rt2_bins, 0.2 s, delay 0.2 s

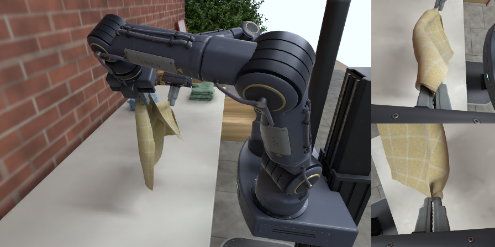R 446 -104 1106, 18 52 -84, 94 -34 -1, 2. L 453 144 1213, 0 -58 -81, -100 0 0, 2. Base. Camera 214 729 1457, 19 -87 -46, -98 -19 -3

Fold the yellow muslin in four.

0 129 135 112 144 125 145 247 126 122 145 131 128 128 248 128 128 128
